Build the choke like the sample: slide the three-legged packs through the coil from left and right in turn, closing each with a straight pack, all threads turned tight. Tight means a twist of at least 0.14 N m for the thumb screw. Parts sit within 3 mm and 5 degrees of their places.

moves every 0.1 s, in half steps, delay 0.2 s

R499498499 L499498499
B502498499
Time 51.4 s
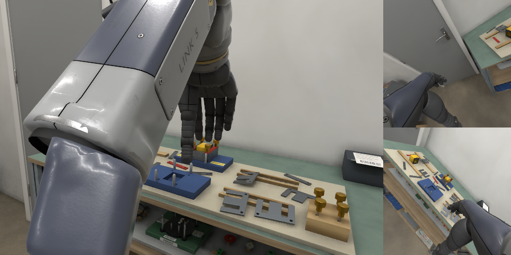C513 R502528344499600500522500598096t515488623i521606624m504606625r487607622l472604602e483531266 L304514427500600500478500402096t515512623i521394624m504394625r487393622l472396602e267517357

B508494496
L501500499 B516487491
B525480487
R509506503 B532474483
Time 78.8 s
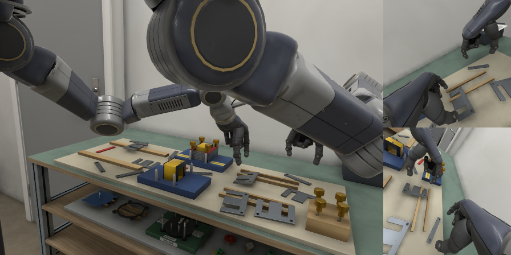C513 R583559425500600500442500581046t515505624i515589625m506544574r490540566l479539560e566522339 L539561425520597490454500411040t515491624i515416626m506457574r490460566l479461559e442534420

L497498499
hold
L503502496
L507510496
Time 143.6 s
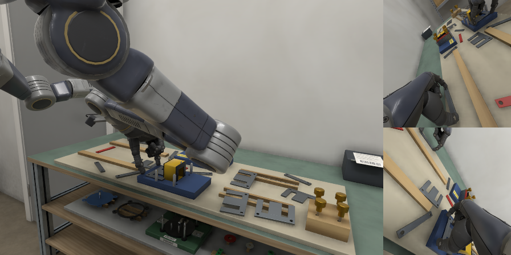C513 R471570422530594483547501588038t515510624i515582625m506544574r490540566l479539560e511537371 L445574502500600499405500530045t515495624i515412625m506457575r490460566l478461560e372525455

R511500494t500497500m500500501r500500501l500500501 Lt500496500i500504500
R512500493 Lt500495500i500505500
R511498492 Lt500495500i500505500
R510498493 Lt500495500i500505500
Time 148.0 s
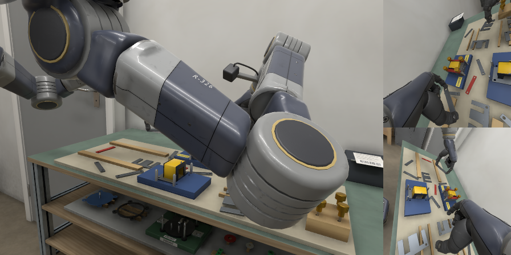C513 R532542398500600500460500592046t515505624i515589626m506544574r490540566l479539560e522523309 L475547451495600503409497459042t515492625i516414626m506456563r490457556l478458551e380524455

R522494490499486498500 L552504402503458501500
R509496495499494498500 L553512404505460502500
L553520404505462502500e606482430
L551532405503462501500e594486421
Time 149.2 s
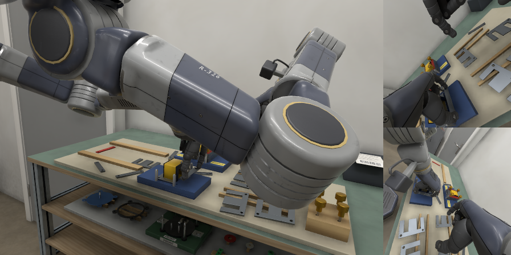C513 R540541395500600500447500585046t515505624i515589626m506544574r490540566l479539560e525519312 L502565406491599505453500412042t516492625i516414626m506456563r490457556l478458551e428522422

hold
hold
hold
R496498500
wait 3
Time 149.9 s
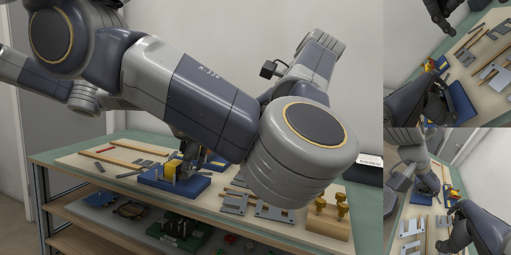C513 R540541395500600500447500585046t515505624i515589626m506544574r490540566l479539560e525519312 L502565406491599505453500412042t516492625i516414626m506456563r490457556l478458551e428523422

L498500501
L500504500
L499510498500498500500
L499514498
L496512500
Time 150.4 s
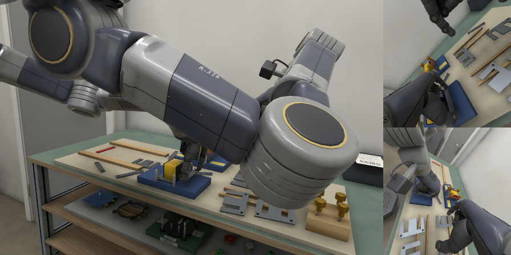C513 R540541395500600500447500585046t515505624i515589626m506544574r490540566l479539560e525519312 L502566406491599505453500412042t516492625i516414626m506456563r490457556l478458551e428523422

L492508502
L492504502
L494502501m500499500
Lt500484499i500516499m500500502r500501502l500501501
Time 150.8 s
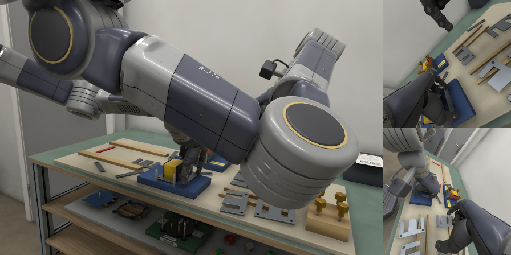C513 R540541395500600500447500585046t515505624i515589626m506544574r490540566l479539560e525519312 L502569406491599505454500411042t516492625i516414626m506456563r490457556l478458551e427524421

Lt500495500i500505500m500501507r500501503l501502505
Lt500503500i500497500m500500508r500502508l500501506
Lt500504500i500496500m500500506r500501505l501501507
Lt500504500m500500505
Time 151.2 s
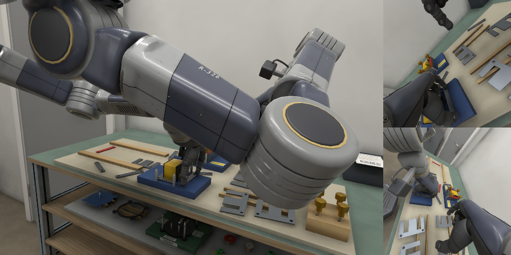C513 R540541395500600500447500585046t515505624i515589626m506544574r490540566l479539560e525519312 L501569406491599505454500411042t515492625i515414626m506456568r490458558l478460554e427524422

Li500497500r500500502
Li500499500
Lr500500502
L497496499t500497500i500503500r500501502
L501494497501500502500t500492500i500508500m500500498r500500499l500500498
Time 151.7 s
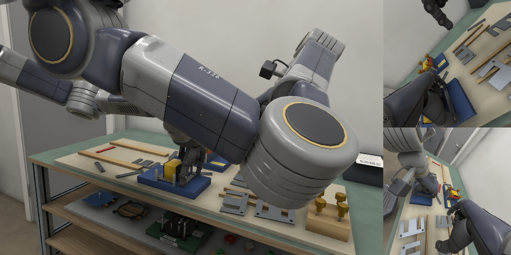C513 R540541395500600500447500585046t515505624i515589626m506544574r490540566l479539560e525519312 L501569406491599505454500411048t515496625i515410626m506456574r490459564l479461559e427524422

L509498495507500512500t500498500i500502500m500501500r500500501l500501500
L514500492514500522500t500503500i500497500m500500501r500500501
L515500490516500526500m500500501l500500501
L514502488513500525500t500497500i500504500
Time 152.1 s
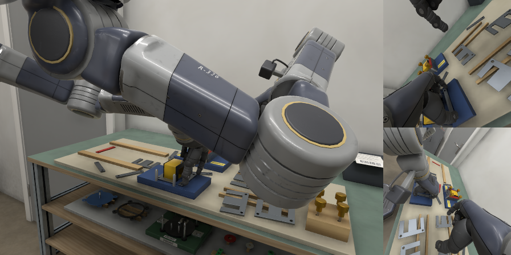C513 R540541395500600500447500585046t515505624i515589626m506544574r490540566l479539560e525519312 L503569406484598508454500411041t515492625i515414626m506457574r490459565l479461559e429523419

L508502494508500516500t500496500i500504500
L499500498i500504500
L496502502t500497500i500503500
L495504503t500498500
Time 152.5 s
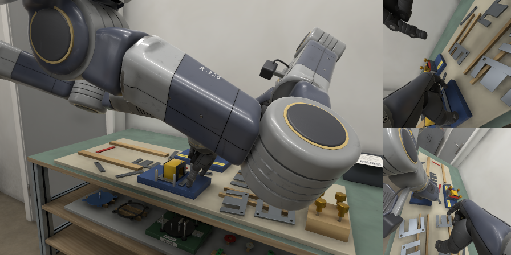C513 R540541395500600500447500585046t515505624i515589626m506544574r490540566l479539560e525519312 L505569404469594516454500411041t515491625i515415626m506456574r490460566l478461559e437517406

L492502502t500491499i500509499m500500498r500500498l500500498
L488498502t500499500i500502500m500501500r499500500l501500500
L487498505t500492499i500508499m500500499r500500499l501500499
L487498505t500503500i500496500m500500501r500500501l500500501
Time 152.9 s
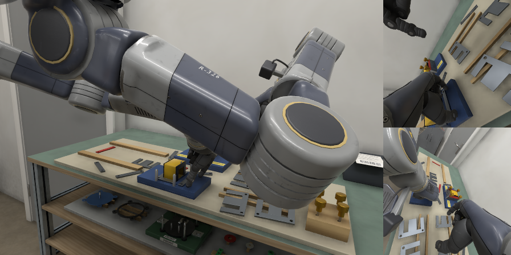C513 R540541395500600500447500585046t515505624i515589626m506544574r490540566l479539560e525519312 L504570405470594516454500411032t515486624i515422625m506456573r490460565l478461559e436517407

L485500506l500500501e495498516
L485500506
L487498505
L487498505
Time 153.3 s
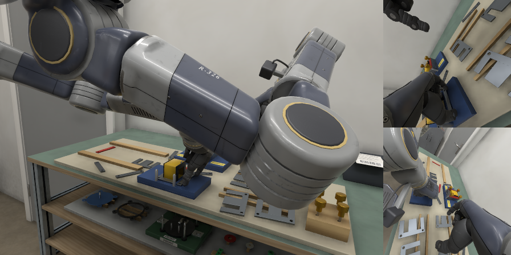C513 R540541395500600500447500585046t515505624i515589626m506544574r490540566l479539560e525519312 L502570406470594516454501411035t515487624i515419625m506457574r490460566l479461559e435518410

L490500503
L494500501
L496498500
Lt500504500i500496500
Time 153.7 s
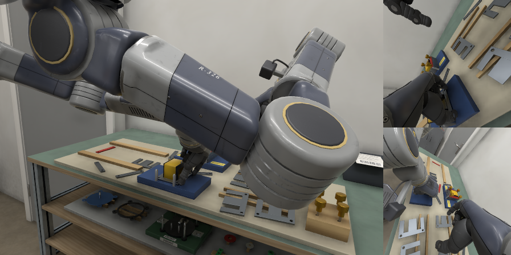C513 R540541395500600500447500585046t515505624i515589626m506544574r490540566l479539560e525519312 L500570407470594516454500411036t515488624i515418625m506457574r490460566l479461560e434519413

L501496497499500498500t500507500i500493500
L504490495497500495500t500506500
L504476495494500489500t500503500i500497500
L503466496491500482500
L497454499487500475500
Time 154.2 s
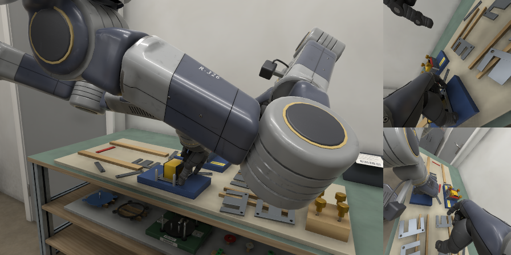C513 R540541395500600500447500585046t515505624i515589626m506544574r490540566l479539560e525519312 L501569407471595515454500411045t515494624i515412625m506457574r490460566l479461560e434519413

L490446503484500470500
L487448505486500474500
L488458504490500481500
L492472502493500488500
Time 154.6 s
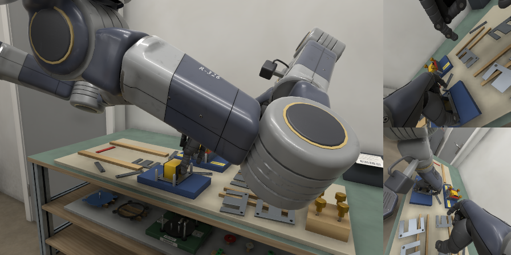C513 R540541395500600500447500585046t515505624i515589626m506544574r490540566l479539560e525519312 L501560406489599506454500411046t515495624i515412625m506457574r490460566l479461560e429520422

L494484501496500493500
L496492500
hold
hold
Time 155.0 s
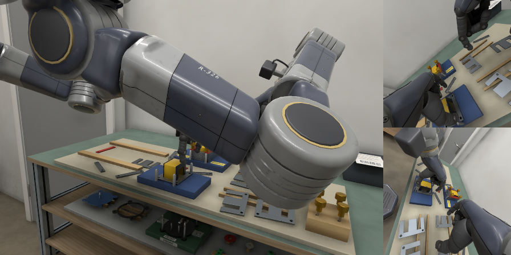C513 R540541395500600500447500585046t515505624i515589626m506544574r490540566l479539560e525519312 L500553407500600500454500411046t515495624i515412625m506457574r490460566l479461560e425521427

R497502495502496499500 L487498505500502500500
R500506487504490498500 L474496511500506500500e481502524
R503514476505482497500 L455496526500510500500e464508539
R505524466506474494500 L437496538500512500500e444518552
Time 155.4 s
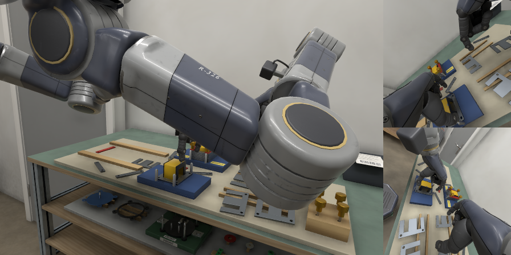C513 R540541395500600501446500584046t515505624i515589626m506544574r490540566l479539560e525520312 L499553407500600500453500412046t515495624i515412625m506457574r490460566l479461560e424521428

R509532452510464493500 L414494551500518500500e420524563
R511538444510458490500 L398492559500522500500e397526566
R512540442511456487500 L392492562500522500500e383526560
R512540442511456487500 L391492563500524500500e372522550
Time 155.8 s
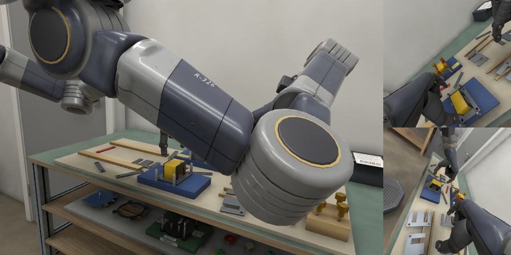C513 R542546387503600507430497572046t515505624i515589626m506544574r490540566l479539560e522523309 L486552416500600500444500417046t515495624i515412625m506457574r490460566l479461560e412525440

R511534449510462488500 L392492564501524502500e363520537
R508528460506470490500 L393492564501522502500e357518522
R504518473503480494500 L393492564500522500500e350514503
R500510484502488495500 L392492564498524501500e347512484
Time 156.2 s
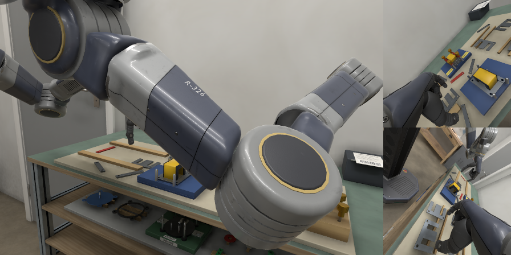C513 R545555376509598518411500546046t515505624i515589626m506544574r490540566l479539560e518526304 L462550430501600500430501428046t515495624i515412625m506457574r490460566l479461560e383530451

R501504493501494497500 L390492565498524501500e350510464
L390492565501522502500e362508449
L393492566501522502500e377504439
R497498499 L393492566500522500500e394498432
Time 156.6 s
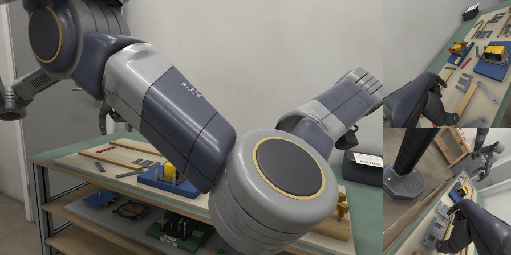C513 R546558372510597521407502536046t515505624i515589626m506544574r490540566l479539560e517527303 L438549444501600499418500442046t515495624i515412625m506457574r490460566l479461560e349534447

L391492567500522500500
L390492565501524502500
L392494564501524502500
L395494563500524500500
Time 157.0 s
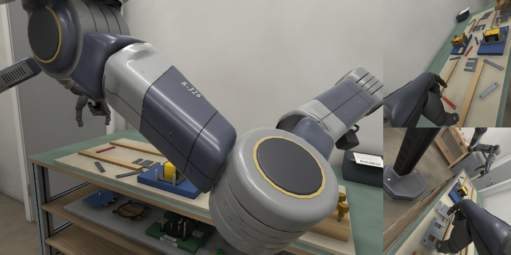C513 R546558372510597521407502536046t515505624i515589626m506544574r490540566l479539560e517526303 L415547459501600500410501457046t515495624i515412625m506457574r490460566l479461560e324534432

L410494552500520500500e471482479
L429494540501516502500e477480492
L452496528501512502500
L470498516
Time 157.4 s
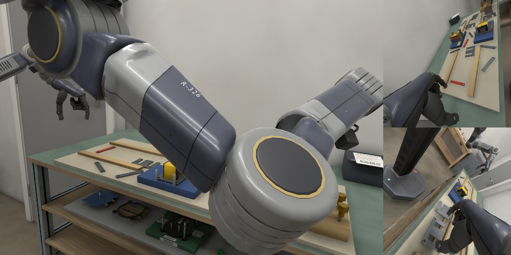C513 R546558372510597521407502536046t515505624i515589626m506544574r490540566l479539560e517526303 L392546472501600499404501473046t515495624i515412625m506457574r490460566l479461560e315531424

L485498506500502500500
hold
hold
hold
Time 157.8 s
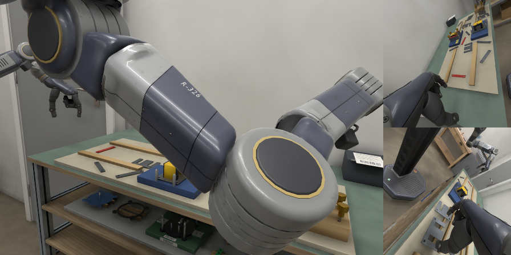C513 R546558372510597521407502536046t515505624i515589626m506544574r490540566l479539560e517526303 L385545477501600500402501479046t515495624i515412625m506457574r490460566l479461560e314530423

hold
hold
L501502497
hold
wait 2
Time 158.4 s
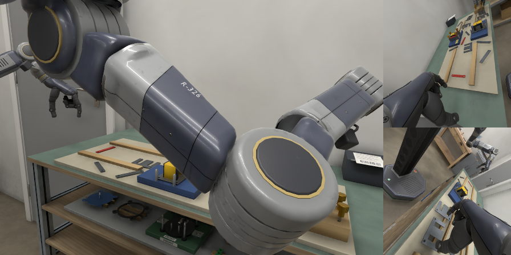C513 R546558372510597521407502536046t515505624i515589626m506544574r490540566l479539560e517526303 L385545477500600500402500479046t515495624i515412625m506457574r490460566l479461560e314530423

R498504496
R500512496
R499526494
R499538494500498500500
R500546496e491512500
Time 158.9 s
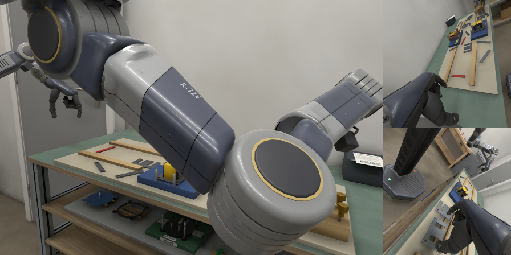C513 R546560371510597521407502536046t515505624i515589626m506544574r490540566l479539560e517527303 L385546477501600500402500479046t515495624i515412625m506457574r490460566l479461560e314530423

R502546499
R501536502
R501524502
R498514501
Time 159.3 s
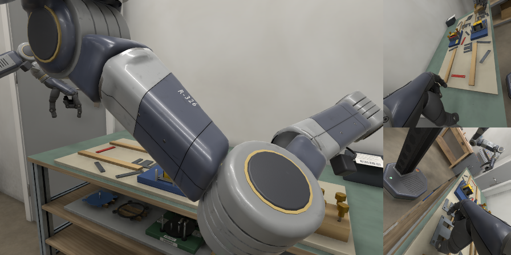C513 R546569371510597521406502535046t515505624i515589626m506544574r490540566l479539560e514530303 L385546477500600500402500479046t515495624i515412625m506457574r490460566l479461560e314530423

R498508501
R500506500
R500504500
R500502500
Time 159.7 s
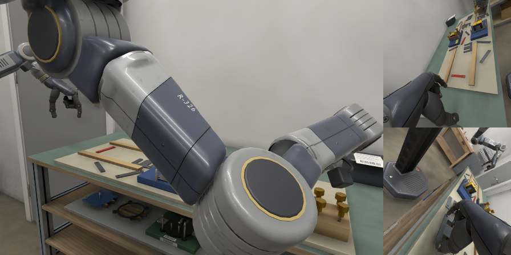C513 R546573371510597521406502535046t515505624i515589626m506544574r490540566l479539560e514532304 L385546477500600500402500479046t515495624i515412625m506457574r490460566l479461560e314530423

Ri500499500
hold
hold
Rt500505500i500495500
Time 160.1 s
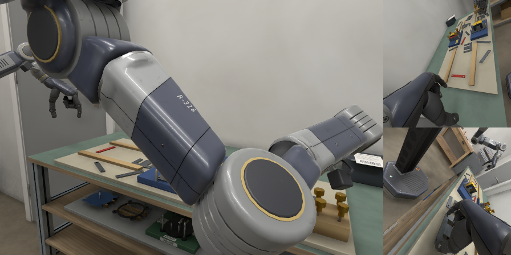C513 R547574372510597521406502535046t515505624i515588625m506544574r490540566l479539560e514532304 L385546477501600500402500479046t515495624i515412625m506457574r490460566l479461560e314530423

hold
Rt500505500i500495500
Rt499500500i500495500
Ri500495500
Rt500503500i500496500
Rt501512500i501489500m500500498r500500498l500500498
Rt501520499i501481499m500500497r500500497
Rt501523498i502478498m500500497r500500497l501500497
Rm500500497r500500497
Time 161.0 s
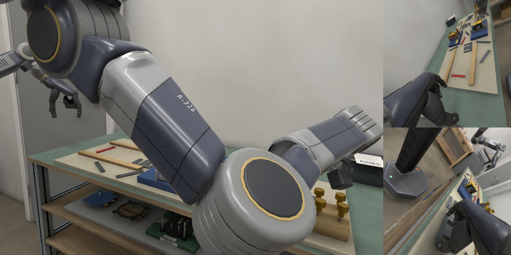C513 R547574372510597521406502535043t515507624i515585625m506544574r490540566l479539559e514532304 L385546477501600500402500479046t515495624i515412625m506457574r490460566l479461560e314530423

R499500498m500500497r500500497l501501498
R499496498m500500497r500500497l501501498
R498490496m500500497r500500497l500500498
R497482495m500500497r500500497l500500498
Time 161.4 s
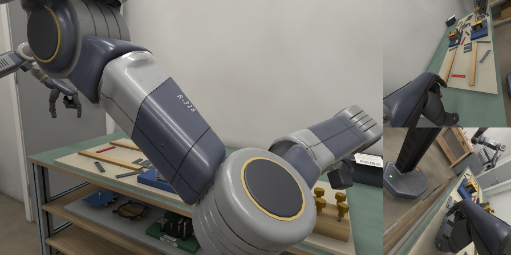C513 R547574372510597521406502535042t515507624i515585626m506544570r490540562l479540556e514532304 L385546477501600500402500479046t515495624i515412625m506457574r490460566l479461560e314530423

R491472500499494498500
R482460509496484497500m500500497r500501498l500501498e522472502
R468454524493466495500e540444508
R453454539488450495500e558418524
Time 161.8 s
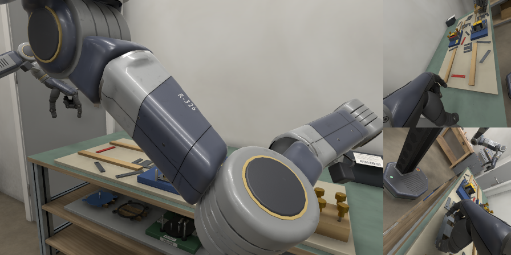C513 R546571371510597520406503533042t515507624i516585626m506544566r490540559l479540553e514531304 L385546477500600500402500479046t515495624i515412625m506457574r490460566l479461560e314530423

R440462550486438494500m500501498r499501499l500501499e565400542
R433474554486430494500e565392567
R433486554485428497500e554404589
R433494554486428499500r500501499e540426610
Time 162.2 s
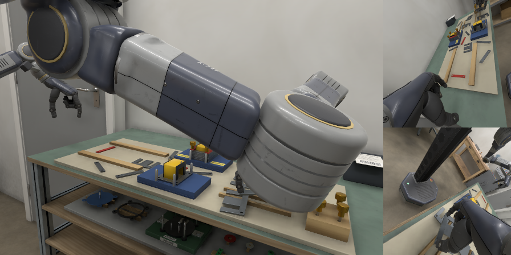C513 R536561379508599515400508498043t515507624i516585626m506544564r490541557l478541552e526514309 L385546477500600500402500479046t515495624i515412625m506457574r490460566l479461560e314530423

R432500555488428499500e526440622
R433508554489428501500e512458625
R440512550489434501500e500468623
R449514541492446502500e490482605
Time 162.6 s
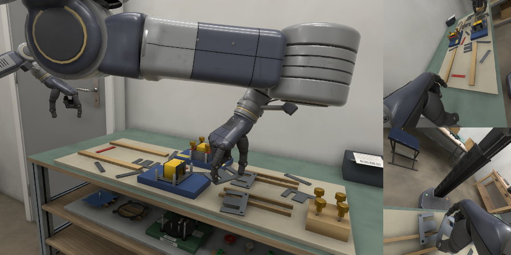C513 R521560392504600507418507444043t515507624i516585626m506545562r490542556l478542551e535496332 L385546477500600500402500479046t515495624i515412625m506457574r490460566l479461560e314530423

R463512529495462503500e488498572 L499498498
R477508517496476502500
R488504507499486503500
hold
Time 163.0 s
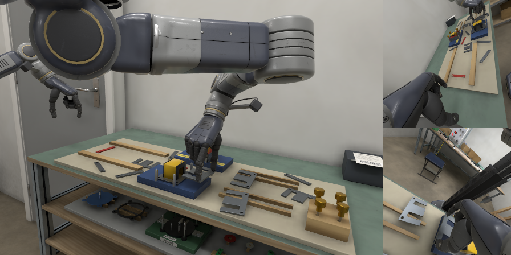C513 R510563401501600501448501415043t515507624i516585626m506545562r490542556l478542551e534492355 L385546477501600500402500479046t515495624i515412625m506457574r490460566l479461560e314530423

hold
hold
hold
hold
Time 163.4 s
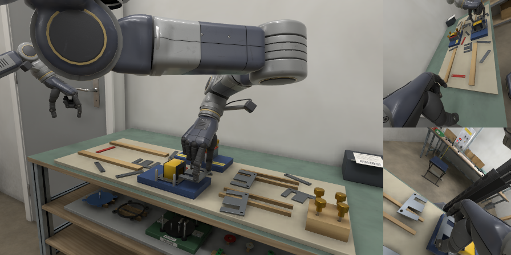C513 R508564402499600500454500411043t515507624i516585626m506545562r490542556l478542551e534492357 L385545477501600500402500479046t515495624i515412625m506457574r490460566l479461560e314530423

R502500499
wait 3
R500500496
R500504496
R498510496502500504500
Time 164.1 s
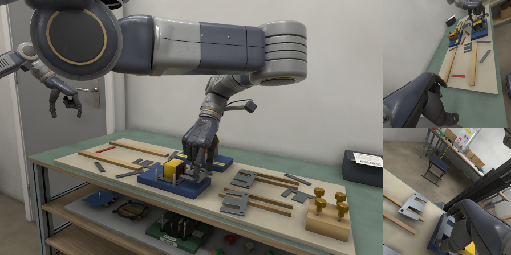C513 R509564402499600500453500412043t515507624i516585626m506545562r490542556l478542551e534493357 L385546477501600500402500479046t515495624i515412625m506457574r490460566l479461560e314530423

R499514498503502505500
R496510500
R488506504503500501500
R483502507
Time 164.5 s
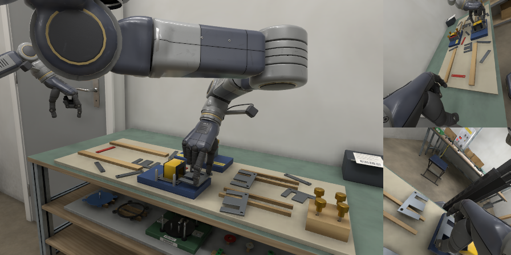C513 R509567402497600501452500412043t515507624i516585626m506545562r490542556l478542551e534495356 L385546477501600500402500479046t515495624i515412625m506457574r490460566l479461560e314530423

R480500506
R479500507e496500514
R480500509e494500519
R481500510e495504516
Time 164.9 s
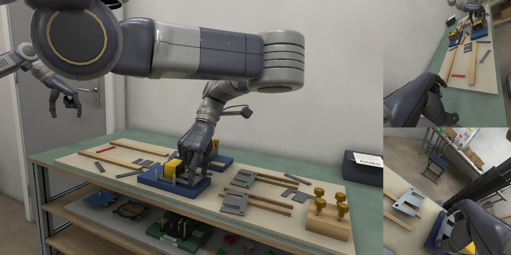C513 R505568404497600502453500412043t515507624i516585626m506545562r490542556l478542551e533496358 L385546477501600500402500479046t515495624i515412625m506457574r490460566l479461560e314530423

R481500508e495506516
R487498505501500502500e497502511
R492500502t501522498r500501500e498500508
R497500499500500500500t501516499i500485499m500499503r500500501l500499501
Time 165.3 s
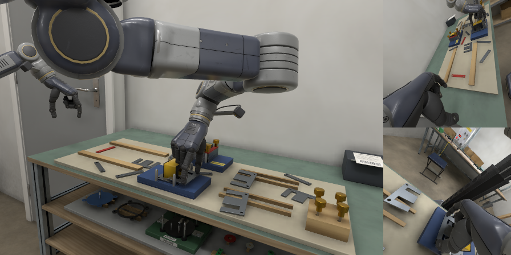C513 R501568406497600502453500412043t515507624i516585626m506545562r490542556l478542551e532496361 L385546477501600499402500479046t515495624i515412625m506457574r490460566l479461560e314530423

Rt500505500i499496500m500499506r500498506l501497503
Rt500498500i499503500m500499510r500498505l501498507
Rt500497500i500504500m500500509r500499508
Rt500496500i500505500l500500504
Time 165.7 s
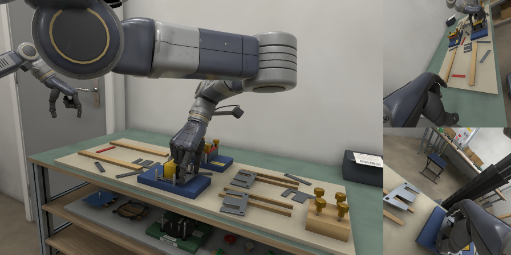C513 R500568406497600502453500412042t515507624i515585626m506544567r490541560l479540553e532496362 L385546477501600500402500479046t515495624i515412625m506457574r490460566l479461560e314530423

Rt500498500r500500502
Ri500501500r500500501l500500501
Rt500501500
R501498497t500506500i500495500m500500499r500500499
R503496496501500502500t501512500i501489500m500500497r500500497l500500497
R510496493506500511500t501513500i501487500l501500497
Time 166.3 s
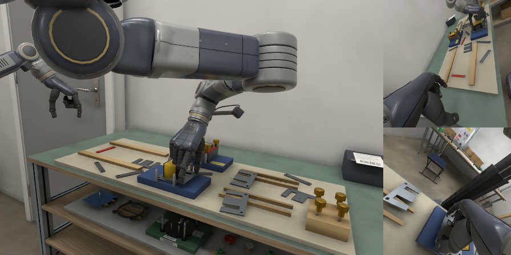C513 R500568406497600502453500412048t515504625i515590626m506544574r490540566l479539559e532496362 L385546477501600500402500479046t515495624i515412625m506457574r490460566l479461560e314530423

R515500490510500519500t500494500i500505500m500500501r500500502l500500501
R517502489512500523500r500500502l500500502
R517502489512498523500r500500502
R517500489512498523500r500500501l500500501
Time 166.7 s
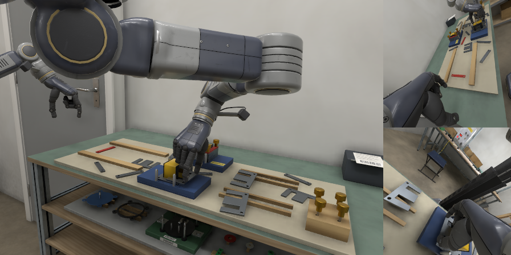C513 R502568406489599506453500412033t516514625i516580626m506544572r490540564l479539557e533498357 L385546477501600499402500479046t515495624i515412625m506457574r490460566l479461560e314530423

R515502490511500521500t500504500i500498500e504512469
R510504493508500514500i500497500
R503504496i500497500
R500504500t500503500i500497500
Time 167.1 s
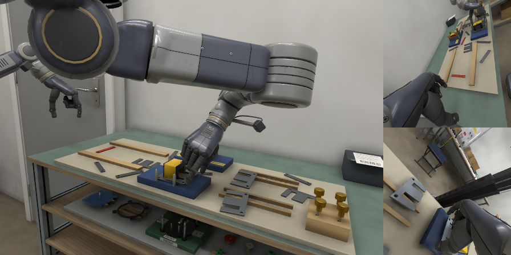C513 R505568404472595515453500412047t515505625i515589626m506544574r490540566l478539559e535501349 L385546477501600500402500479046t515495624i515412625m506457574r490460566l479461560e314530423

R497506499t500503500i500497500
R494504501i500497500
R490500503t500499500i500500499
R490498503t500505500i500495500m500500499r500500499l501500499
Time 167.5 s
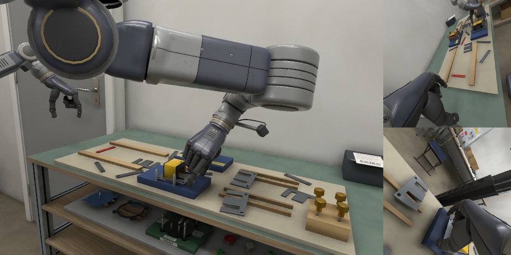C513 R505569404470594516453500412039t515510625i515585626m506544574r490540566l478539559e534502348 L385546477501600500402500479046t515495624i515412625m506457574r490460566l479461560e314530423

R490500503t500501500i500498500m500499500r499500500l501500500
R488500504t500505500i500493500r500500499
R488498504t500499500i500501500m500500501r500500501
R490498503
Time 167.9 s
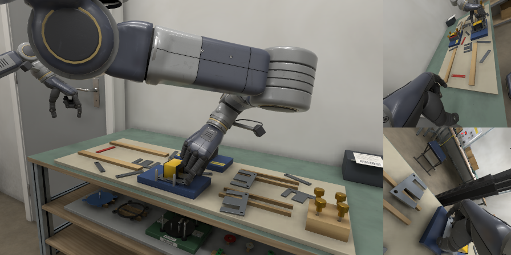C513 R503569405470594516454500411035t515513625i515581626m506544574r490540566l479539559e534503350 L385546477501600500402500479046t515495624i515412625m506457574r490460566l479461560e314530423

R490500503
R488500504
R488498504
R492498502
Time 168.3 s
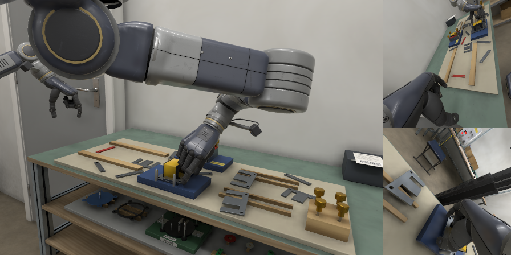C513 R501569406470594516453500412035t516512625i515581626m506544575r490540566l479539559e534503351 L385546477501600500402500479046t515495624i515412625m506457574r490460566l479461560e314530423

hold
hold
Rt499495500i499504500
R503496496499500498500t500493500i500507500
